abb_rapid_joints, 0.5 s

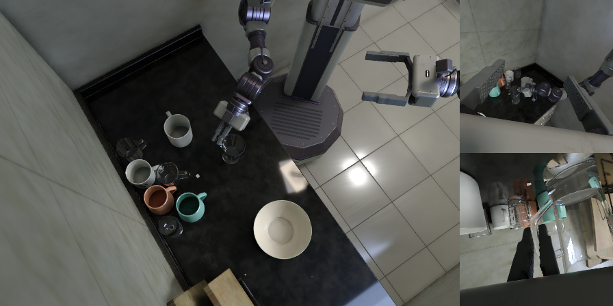R joints -6 15 -16 104 36 -43 8, 533 -329 135, 78 -34 -52, 39 92 -2, 10. L joints 57 47 -30 124 -50 23 -102, 438 28 572, 2 -99 -16, -99 0 -11, 104. Torso joints 916. Camera 912 -193 1304, -29 -6 -95, -22 98 0
T_ROB_R: MoveAbsJ [-5.5,15.2,-15.6,104.3,36.0,-42.8,7.8], vmax, fine, tool0;
T_ROB_R: g_MoveTo 10.2;
T_ROB_L: MoveAbsJ [56.9,47.2,-30.2,123.5,-50.1,23.5,-102.1], vmax, fine, tool0;
T_ROB_L: g_MoveTo 104.0;
Set_torso [915.9];

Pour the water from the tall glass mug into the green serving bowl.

T_ROB_R: MoveAbsJ [10.5,17.3,-14.7,92.0,6.8,-44.4,16.8], vmax, fine, tool0;
T_ROB_R: g_MoveTo 0.2;
T_ROB_L: MoveAbsJ [56.8,47.3,-30.1,123.7,-50.1,23.5,-102.0], vmax, fine, tool0;
